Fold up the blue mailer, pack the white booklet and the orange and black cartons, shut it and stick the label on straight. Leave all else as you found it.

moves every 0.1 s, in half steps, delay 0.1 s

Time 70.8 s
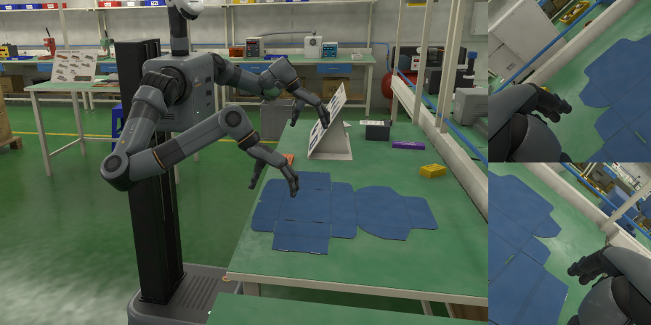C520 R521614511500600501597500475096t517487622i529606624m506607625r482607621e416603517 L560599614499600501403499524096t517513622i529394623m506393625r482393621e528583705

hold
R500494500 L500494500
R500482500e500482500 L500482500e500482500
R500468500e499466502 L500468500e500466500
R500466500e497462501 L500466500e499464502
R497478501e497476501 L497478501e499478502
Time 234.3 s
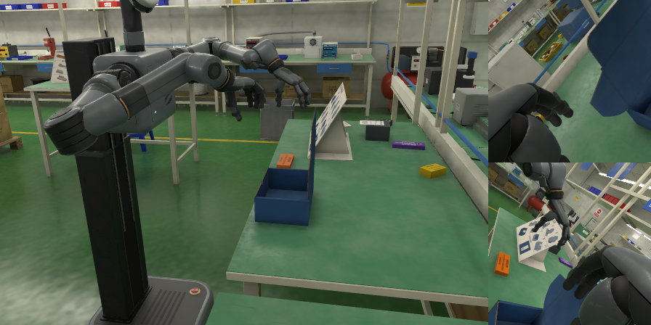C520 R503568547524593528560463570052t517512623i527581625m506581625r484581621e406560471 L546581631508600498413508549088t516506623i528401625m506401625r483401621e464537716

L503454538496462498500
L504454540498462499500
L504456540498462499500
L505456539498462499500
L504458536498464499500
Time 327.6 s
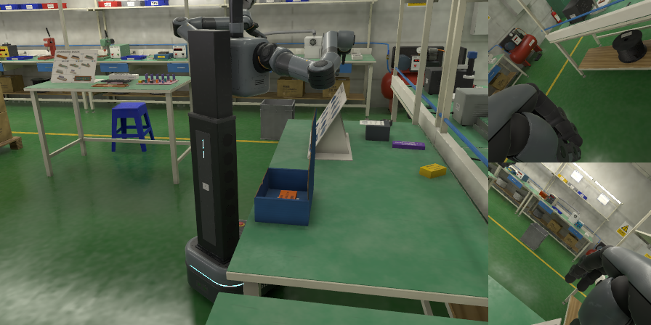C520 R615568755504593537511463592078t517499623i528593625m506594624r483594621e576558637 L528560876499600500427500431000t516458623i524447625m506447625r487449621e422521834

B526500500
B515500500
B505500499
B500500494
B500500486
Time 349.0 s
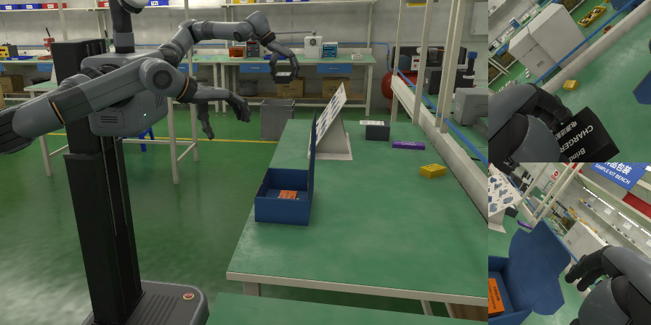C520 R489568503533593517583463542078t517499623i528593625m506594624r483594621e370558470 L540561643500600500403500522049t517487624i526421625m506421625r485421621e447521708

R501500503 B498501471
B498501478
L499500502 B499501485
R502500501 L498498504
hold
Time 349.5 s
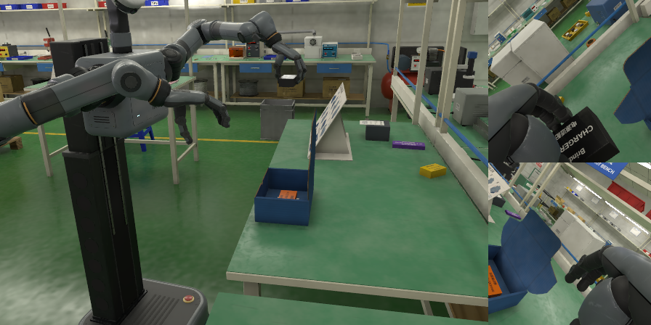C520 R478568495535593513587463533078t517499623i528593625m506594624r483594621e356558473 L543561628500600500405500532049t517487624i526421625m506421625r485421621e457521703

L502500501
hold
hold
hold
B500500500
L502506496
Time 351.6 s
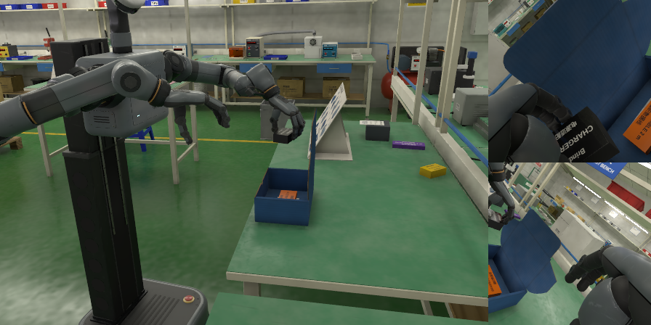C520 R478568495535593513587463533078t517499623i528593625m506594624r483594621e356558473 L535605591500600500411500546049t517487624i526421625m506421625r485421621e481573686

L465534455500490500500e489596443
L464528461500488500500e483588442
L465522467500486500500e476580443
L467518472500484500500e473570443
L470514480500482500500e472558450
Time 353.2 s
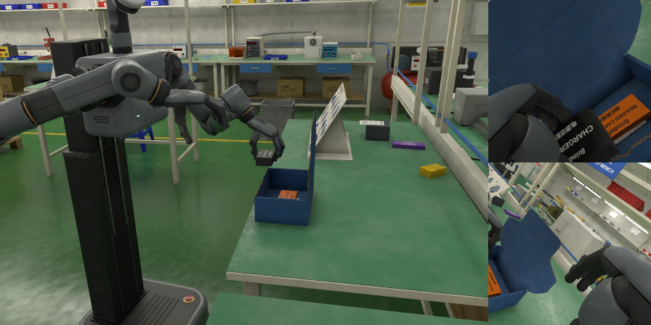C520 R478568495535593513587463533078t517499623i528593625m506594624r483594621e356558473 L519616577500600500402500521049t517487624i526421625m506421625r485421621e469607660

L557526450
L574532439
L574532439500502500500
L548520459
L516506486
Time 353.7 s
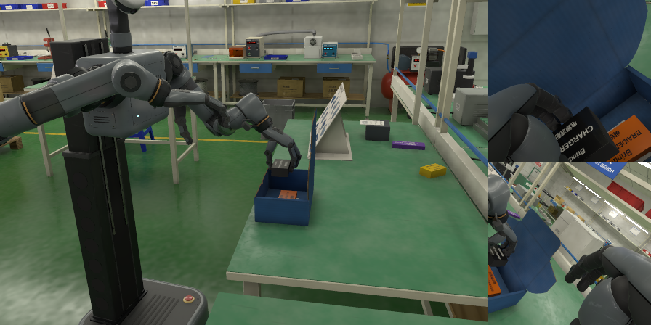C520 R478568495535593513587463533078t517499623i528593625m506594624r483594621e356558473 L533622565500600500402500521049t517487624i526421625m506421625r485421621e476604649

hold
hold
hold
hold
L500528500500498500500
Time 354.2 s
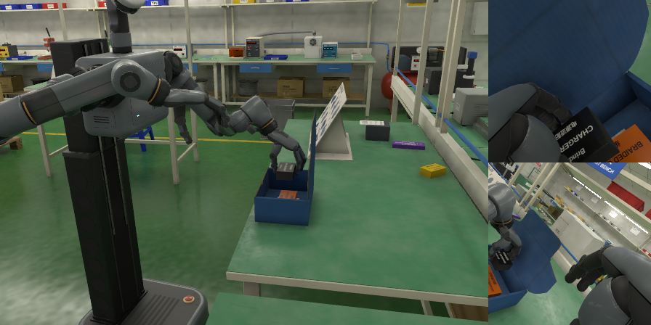C520 R478568495535593513587463533078t517499623i528593625m506594624r483594621e356558473 L535623563500600500402500522049t517487624i526421625m506421625r485421621e477604648

L502556501
L502562501e487508512
L500554500
L500552500
L500548500
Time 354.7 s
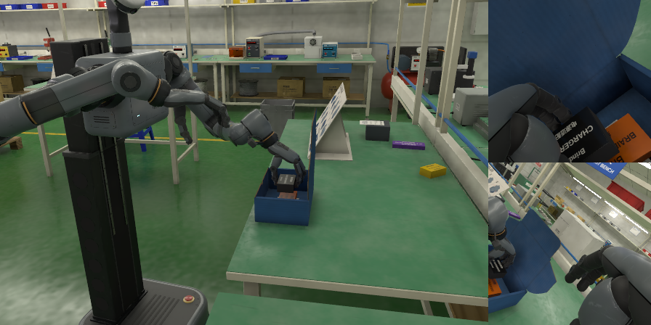C520 R478568495535593513587463533078t517499623i528593625m506594624r483594621e356558473 L535635563500600500402500521049t517487624i526421625m506421625r485421621e474606649

L499530502
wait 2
L500498500
hold
L500502500
L500506500
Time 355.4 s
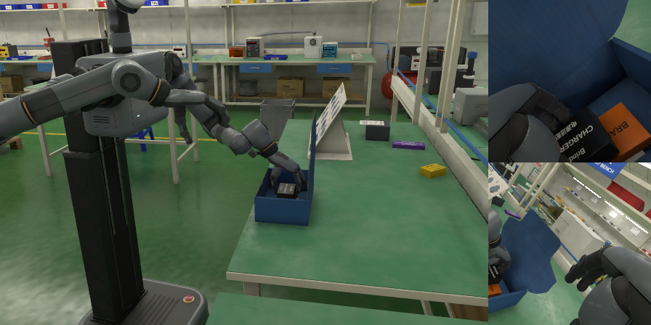C520 R478568495535593513587463533078t517499623i528593625m506594624r483594621e356558473 L535642563500600500402500521049t517487624i526421625m506421625r485421621e472607650

L500508500
L500508500
L500508500
L500500500
hold
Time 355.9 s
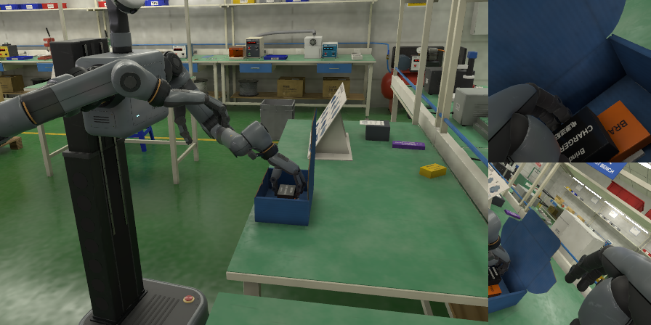C520 R478568495535593513587463533078t517499623i528593625m506594624r483594621e356558473 L535644563500600500402500521049t517487624i526421625m506421624r485421621e472607650

L500500500
hold
hold
hold
R517508502494486495500t500503500i500499500m500497500r500498500 Lt500491499m500502499
R537518503490472488500t500509500i499493500m500492500r501492500 Lt500497500i500502500m500501500r500501500
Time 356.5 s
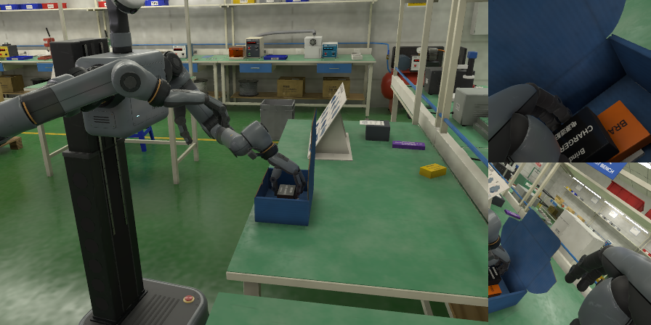C520 R478568495535593513587463533078t517499623i528593625m506594624r483594621e356558473 L535644563500600500402500521049t517487624i526421625m506421625r485421621e472607650

R546522503488466487500t500513500i499489500m500487500r501488500 Lt500501500i500499500m500499500r500499500
R544522502488466487500t500512500i499489500m500488500r501488500 L500498500t500501500
R544520502487466486500t500510500i499490500m500494500r501494500 L500486500501508498500t500501500i500498500m500498500r500497500
R544518502488468485500t500503500i500499500m500500501r500496500 L500470500502516496500t500502500i500497500m500497500r500497500
R541518503489468486500t500499500i500499500m500498500 L498450499504526493500t500505500i501494500m500495500r499494500
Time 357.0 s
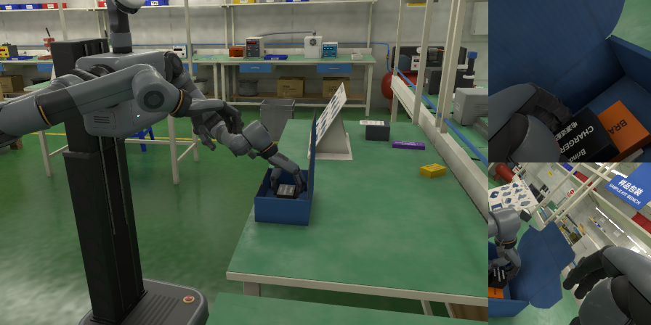C520 R491574496541590515566459564049t517515624i527579625m506580624r484580621e371554466 L535642563501600501403501525053t517489624i527419625m506419624r484419621e473607651

R542520501488466487500t500498500i500499500m500500501r500497500 L498436499505534491500t500510500i501490500m500490500r499490500
R542522501487466486500t500503500i500495500m500498500 L498434504505536489500t500510500i501489500m500489500r499489500
R544522502488468485500t500502500i500498500m500498500 L500442509505536489500
R543520504489468486500t500502500i500499500 L504458527505536489500
R543520504488466487500t500506499i500497499m500497499 L510474546505536489500
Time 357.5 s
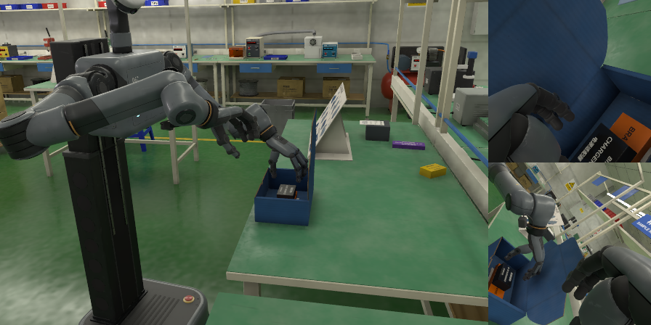C520 R501579496547586519540460583046t517515624i526577625m506579625r485578621e385561464 L535627564510599503414507551076t517500624i528407625m506407625r483407621e477602657

R543520504487466486500t500501500i500498500m500499500 L513490558505536489500e497466577
R546520503487468486500i500500499m500499500 L516496565505536489500
R544520502487468486500i500501500 L515498566505536489500
R543520504487466486500i500501500 L515498566505536489500
R544520502488466487500 L515498566507536490500
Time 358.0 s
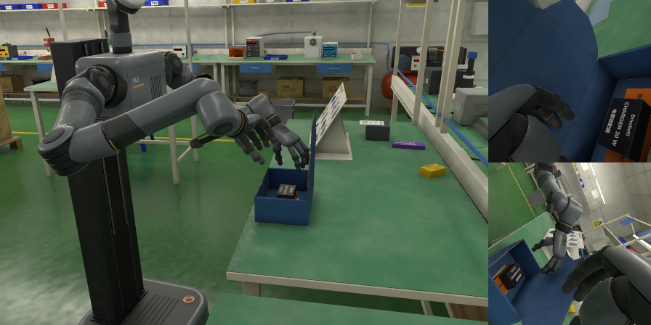C520 R514585498551583525506468594043t517517623i526576624m506577625r485577621e405570466 L539624579521598503437511577078t517501624i528406625m506406624r483406621e475593677

R544520502488468487500 L515498566507536490500
R544520502487468486500 L515498566505536489500
R544520502487468486500 L515498566505538489500
R544520502487468486500 L515498566505538489500
R545520500487468486500 L517498567507536490500
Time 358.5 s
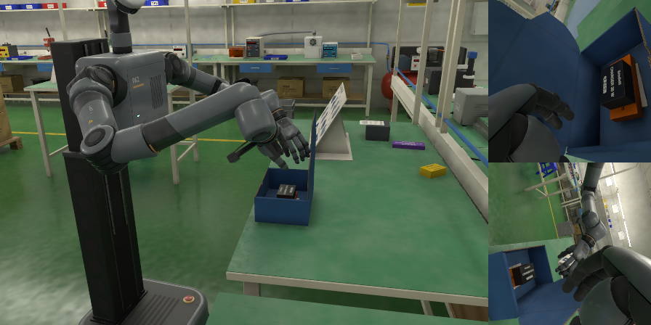C520 R527591499552579533469481593044t517517624i526577625m506577625r485577621e430571475 L545623599532595498473511596078t517501624i528406625m506406624r483406621e471571696

R545520500487468486500 L517500567507536490500
R546520503487468486500 L517500567507536490500
R546520503488468487500 L517498567505536489500
R541518503488470487500 L517498567505536489500
R526512502491482491500 L515498566507536490500
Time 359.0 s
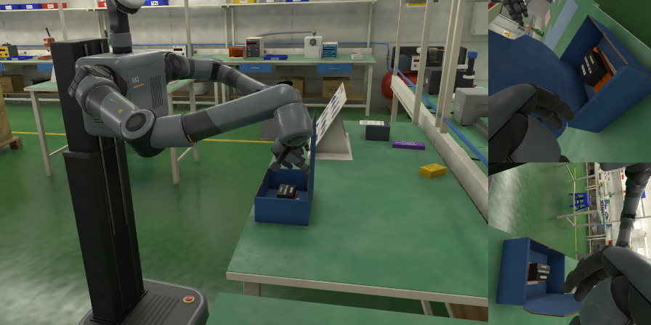C520 R539596499550577541440496580044t517517624i526577625m506577625r485577621e451562488 L550623617540591491507507600078t517501624i528406625m506406624r483406621e469558701

R509504500 L515498564507536490500
L516492553505538491500
R497500496500500500500 L517484538503538490500
L520474515498538490500
L523466494496536491500
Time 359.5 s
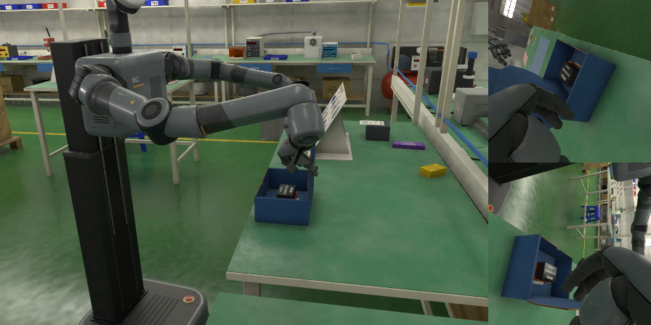C520 R541597500550576541436500577044t517517624i526577625m506577625r485577621e453560490 L554621630543588481538502593078t517501624i528406625m506406624r483406621e469560701

L524462483495536493500
L523458481495536493500
L523458478493536492500
L524460479493536492500
L523460481493536492500
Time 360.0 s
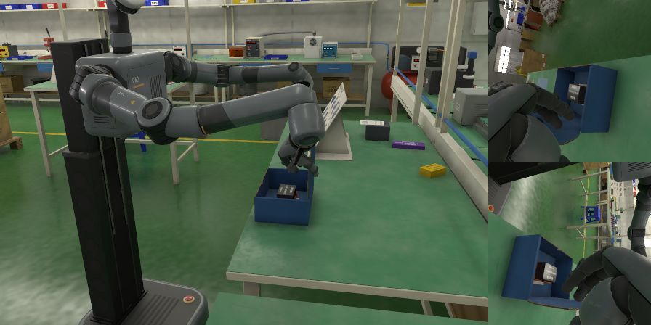C520 R541597500550576541436500577044t517517624i526577625m506577625r485577621e453560490 L561609625539582458570503571078t517501624i528406625m506406624r483406621e481566689

L523458481494536490500
L524458479496536491500
L524462479495534493500
L515478488496522495500
L505492496
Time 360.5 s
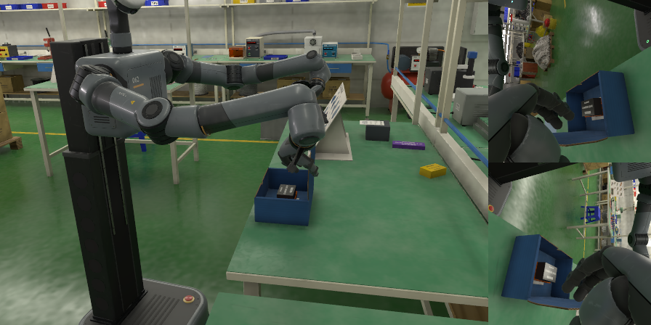C520 R541598500550576541436500577044t517517624i526577625m506577625r485577621e453560490 L567598619528576442590501544078t517501624i528406625m506406624r483406621e493564675

hold
hold
hold
hold
hold
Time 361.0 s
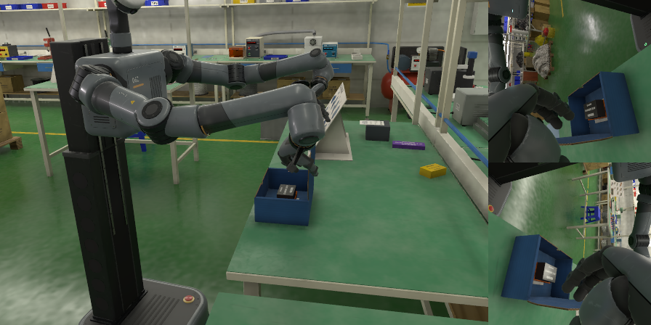C520 R541597500550576541436500577044t517517624i526577625m506577625r485577621e453560490 L567598619528576441590501543078t517501624i528406625m506406624r483406621e493564675

R500502500
hold
hold
hold
R502512523t500503500i500498500m500497500r500497500 L492512476t500498500i500501500m500503500r500503500e499502502
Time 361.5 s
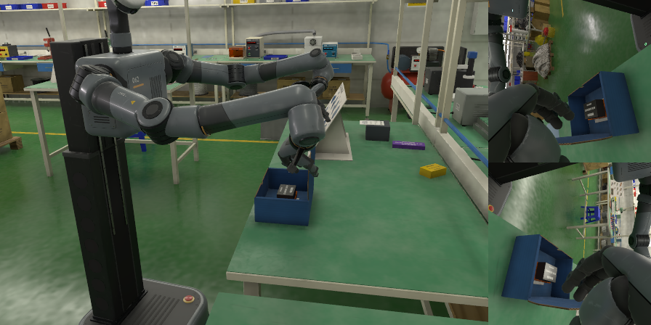C520 R541598500550576541436500577044t517517624i526577625m506577625r485577621e453560490 L567598619528576442590501543078t517501624i528406625m506406624r483406621e493564675

R506524546m500499500 L484524452t500492500i499507500m500509500r501508500
R506530555t500507499i500496499m500498499r500497500 L483530442502500501500t500489500i499511500m500512500r501512500
R506528555t500501500i500499500m500499500e495522502 L484528443t500489500i499510500m500512500r501512500
R508528556t500504500i500498500m500498500 L484528443t500489500i499510500m500512500r501512500
R506526550t500498501i500500501m500499501 L484526447501500498500t500490500i499510500m500505500r500505500
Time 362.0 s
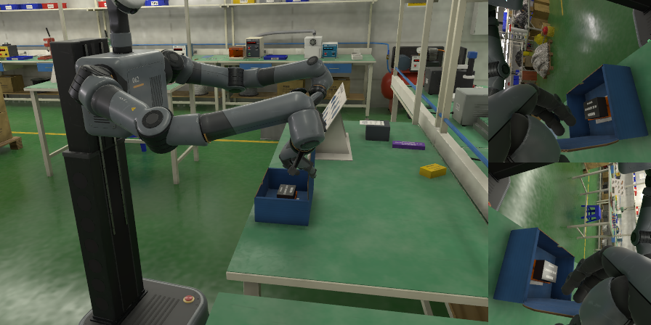C520 R543604512549577541436500577036t517521623i526574624m506575624r485574621e451566490 L563604606527577442590501543055t517489624i527417625m506419625r484419621e493567674

R501516532 L490516468t500492500i500505500m500505500r500505500
R501504512t500498500 L495506488t500498500i500504500
Lt500501500m500501500
Lt500497499i500505499m500502500
Lt500498500i500501500m500501500
Lt500497500i500502500
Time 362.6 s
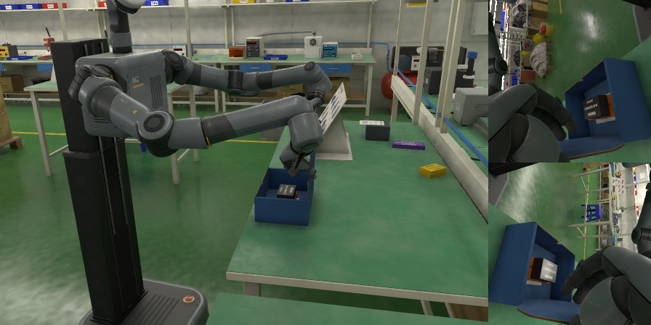C520 R544607518550576541436500577037t517520624i526573625m506574625r485574621e451569492 L561607600528577443590500543037t517481623i526427625m506426625r485426621e492570673

Rt500505500i499494500m500494500r500495500 Lt500496500i500505500m500505500r500505500
Lt500495500
Rt500505500i499493500m500494500r500495500 Li499506500m500505500r500505500
Rt500504500i499493500m500494500r500495500 Lt500496500i500505500m500505500r500505500
Rt500504500i499493500m500494500r500495500 Lt500496500i500505500m500505500r500505500
Rt500504500i499493500m500494500r500495500 Lt500496500i499506500m500505500r500505500
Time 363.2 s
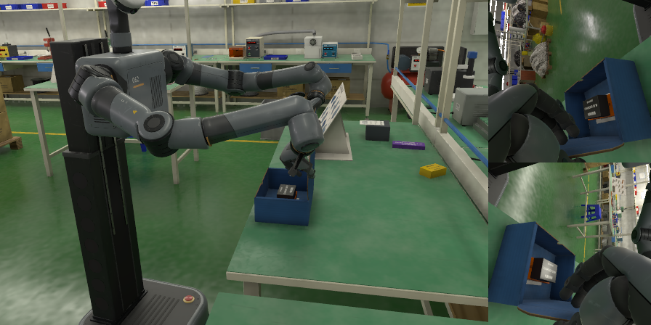C520 R544607518550576541436500577024t517525624i525565625m506566625r486568621e451569492 L561607600528577443590500543025t517475624i525434625m506433625r486432621e492570673

Rt500501500i499493500m500494500r500495500 Lt500499500i500505500m500505500r500501500
Rt500499500i499493500m500494500r500499500 Lt500501500i499506500m500505500
Ri499493499m500494499 Li499506500m500505500
Ri499494499m500494499 Lt500501500i499506500m500505500
Rt500502500i500498500r500499499 Li499506500m500505500
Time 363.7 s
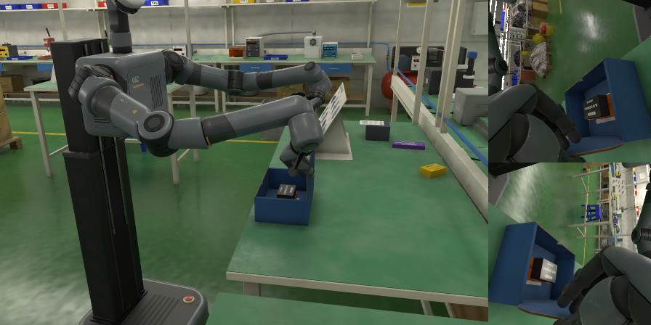C520 R544607518550576541436500577013t517526624i524555625m506557625r486564621e451569492 L561607600528577443590500543015t517474624i524443625m506441625r486434621e492569673

Rt501512498i500495498m500498499r500498499 Lm500505500
R500500500499502502500t502522493i499490495m500496497r500497499 Lt500493499i500503499m500501499r500501499
Rt503527491i499487494m500493496r500497499 Lt501485497i500505497m500502498r500502499
R500500500500500500500t502521492m500490495r500497499 Lt502479494i499508495m500503497r500503499
Rt502520493i499490496m500488495r500497499 Lt501487496i500505497m500505497r500501500
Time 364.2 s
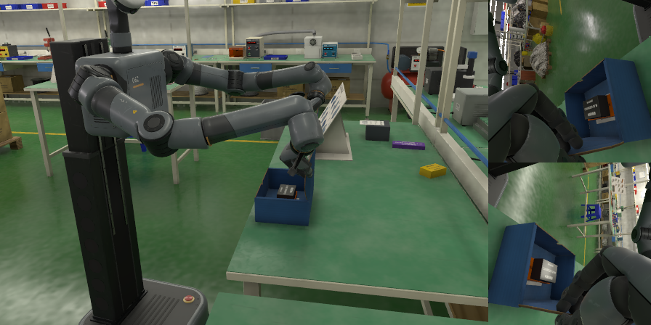C520 R543607518549577541436500577002t517534622i524547623m506556625r486562620e451569492 L561607600528577443590500543005t517468623i524451623m506443625r486435620e492569672

Ri499489495 Lt501493498i500505499m500508497
Rt503521493i499488495m500488495 Lt501491498i499506498m500509497r500501500
Rt503522492r500499500 L500498500t501488497i499508497
Lt502484495i499508496m500508496
Lt502482494i499509496m500508496r500502500
